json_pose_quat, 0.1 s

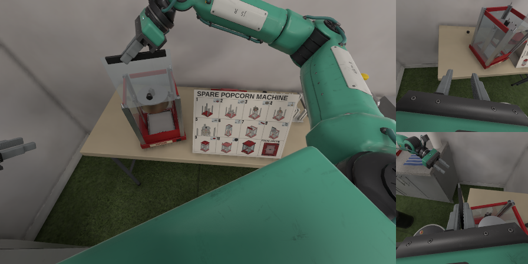R 581 -19 452, 12 78 -62, 99 -16 0, 8. L 545 338 289, 61 -55 -58, -67 -74 0, 40. Base. Head -24 54. Camera 122 -28 679, 54 -24 -81, -41 -91 0
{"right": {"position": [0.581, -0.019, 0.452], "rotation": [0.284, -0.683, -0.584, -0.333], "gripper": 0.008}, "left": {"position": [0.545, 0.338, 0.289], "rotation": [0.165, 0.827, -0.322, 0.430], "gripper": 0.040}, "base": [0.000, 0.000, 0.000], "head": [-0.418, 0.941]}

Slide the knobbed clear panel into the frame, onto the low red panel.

{"right": {"position": [0.581, -0.019, 0.433], "rotation": [0.283, -0.683, -0.586, -0.334], "gripper": 0.000}, "left": {"rotation": [0.164, 0.827, -0.323, 0.430]}}
